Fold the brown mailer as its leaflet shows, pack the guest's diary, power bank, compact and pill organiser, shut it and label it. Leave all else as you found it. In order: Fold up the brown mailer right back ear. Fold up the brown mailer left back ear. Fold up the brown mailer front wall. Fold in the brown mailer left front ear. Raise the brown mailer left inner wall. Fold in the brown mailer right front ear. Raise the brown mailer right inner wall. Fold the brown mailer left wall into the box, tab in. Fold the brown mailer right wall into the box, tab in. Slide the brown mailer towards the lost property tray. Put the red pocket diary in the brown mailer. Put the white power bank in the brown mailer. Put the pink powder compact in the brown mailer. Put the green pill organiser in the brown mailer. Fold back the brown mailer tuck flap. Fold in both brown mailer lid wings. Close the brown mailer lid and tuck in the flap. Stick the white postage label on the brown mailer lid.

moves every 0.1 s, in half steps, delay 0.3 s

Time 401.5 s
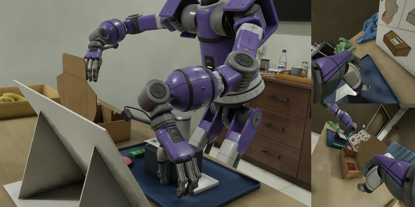C514 R440567587499597476495476403030t515525624i521569625m504569626r488570622e476512685 L515597425500600500439500579053t515487624i521419625m504419625r488419622e564538485

L515484513501534497500i500492498
L515494513500536500500
L516500515500538500500
L516502515502538499500
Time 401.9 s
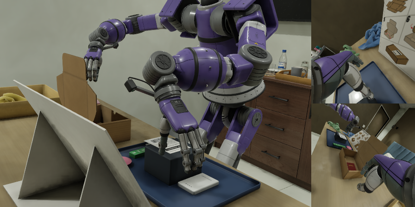C514 R440567588499597476495476403030t515525624i521569625m504569626r488570622e476512685 L516582426500600500447500584096t515509624i521398625m504398626r488398622e572533480

L513502514502536499500
L515502513501536502500
L516500515501538502500
L516500515500536500500
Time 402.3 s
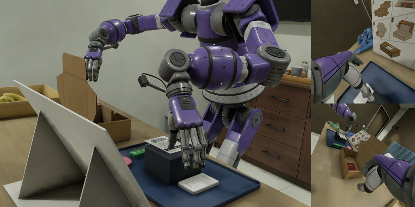C514 R440567588499597476495476403030t515525624i521569625m504569626r488570622e476512685 L519581429501600499471501596096t515512623i521398625m504394625r488393622e584533478

L513500514502536499500
L513502514502536499500
L513500514501536502500e546470499
L516502515500538500500
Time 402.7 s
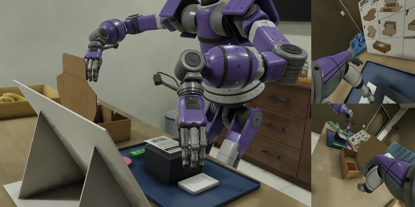C514 R440567588499597476495476403030t515525624i521569625m504569626r488570622e476512685 L522581432500600499497501600096t515512623i521398625m504394625r488393622e595530478

L515500513500536500500
L515502513500538500500
L515500513501536502500
L516500515503536501500
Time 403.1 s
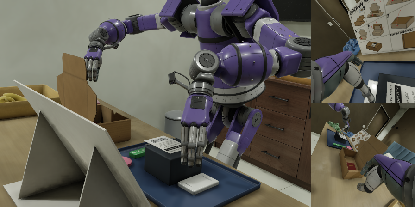C514 R440567588499597476495476403030t515525624i521569625m504569626r488570622e476512685 L525582435501600499524501597096t515512623i521398625m504394625r488393622e604525478

L516502515502536499500
L515502513500538500500
L515502513500538500500
L515500513501536502500
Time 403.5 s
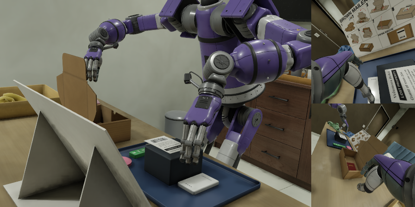C514 R440567588499597476495476403030t515525624i521569625m504569626r488570622e476512685 L528582438500600500548500588096t515512623i521398625m504394625r488393622e612519479

L512500512503530501500
L509500509502522499500
L504500505500512500500
hold
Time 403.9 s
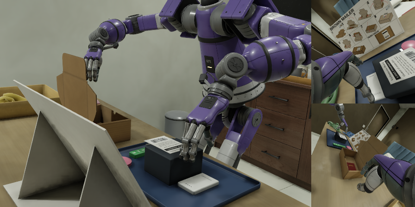C514 R440567588499597476495476403030t515525624i521569625m504569626r488570622e476512685 L531582441500600499570500572096t515512623i521398625m504394625r488393622e618514480

hold
hold
hold
hold
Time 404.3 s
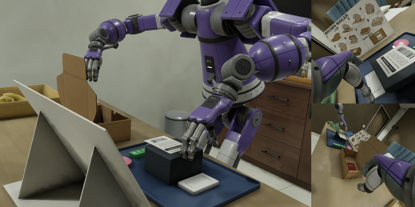C514 R440567588499597476495476403030t515525624i521569625m504569626r488570622e476512685 L532582442500600499577500564096t515512623i521398625m504394625r488393622e620512481

hold
L502532499500502500500
L504566498500506500500
L504586498502506499500
L503580496500504500500
L502570499
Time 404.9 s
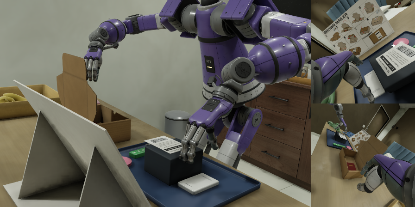C514 R440567588499597476495476403030t515525624i521569625m504569626r488570622e476512685 L533586442500600500578500563096t515512623i521398625m504394625r488393622e619513481

L500552500
L501530502500500500500
L503512501
hold
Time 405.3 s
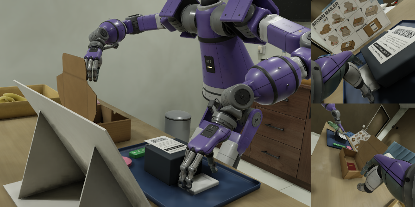C514 R440567588499597476495476403030t515525624i521569625m504569626r488570622e476512685 L533602442500600500579500561096t515512623i521398625m504394625r488393622e616521481

Li500495499
L500500500i500495498
Lt500491502i500499500m500506500r500505500
Li500502501m500511500r500511500
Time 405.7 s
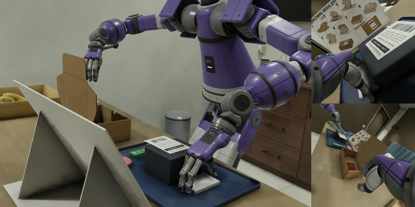C514 R440567588499597476495476403030t515525624i521569625m504569626r488570622e476512685 L533604442500600500579500561096t515512623i521397625m504394625r488393622e615523481

Lt500494502m500510500
Lt500494502i500508502m500498500r500499500
Lt500489503i500509502m500497500r501500500
Lt499487503i500508501m500499500r500501500
